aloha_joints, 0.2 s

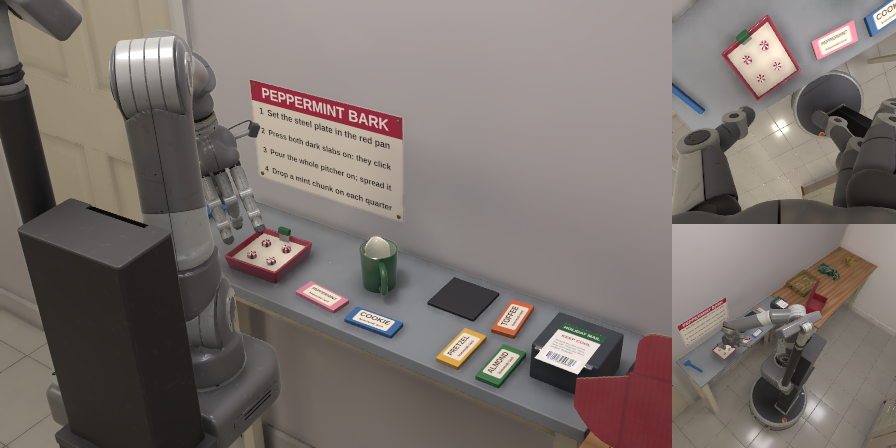R joints -30 -6 8 124 -30 70 150, 388 196 184, 14 -10 -98, -61 -80 0, 79, tips 0 -52 176, 30 123 159, 0 50 178, -30 125 157. Torso joints 669. Camera -762 -854 1049, 71 49 -51, 55 -84 -5
[-0.521, -0.102, 0.131, 2.156, -0.519, 1.229, 2.622, 0.52, 0.000, -0.052, 0.176, 0.030, 0.123, 0.159, 0.000, 0.050, 0.178, -0.030, 0.125, 0.157, 0.669]

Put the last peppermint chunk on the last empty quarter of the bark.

done
